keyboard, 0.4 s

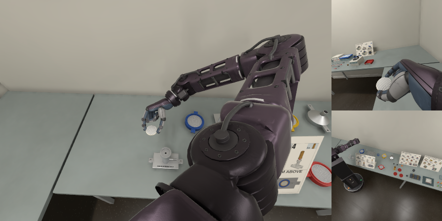R -50 475 280, -18 60 -78, -97 1 23, 23, tips 13 15 104, 13 62 105, 5 38 53, -8 36 47, -18 35 43. Base. Head -52 53. Camera 1643, 0 80 60, 100 0 0

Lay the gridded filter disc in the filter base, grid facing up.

> d1 f20 w2 x16
